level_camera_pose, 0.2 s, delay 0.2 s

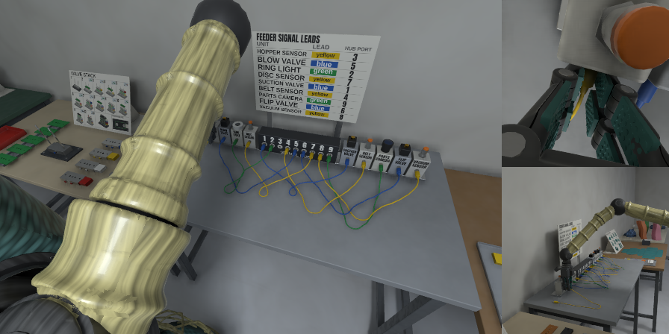R -230 658 866, 0 100 1, 94 1 -35, 14. Base. Camera 722, -5 70 71, 100 7 0
R443664466500600501594501465014 B500500500

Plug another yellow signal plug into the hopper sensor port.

R443664466500600500594500465029
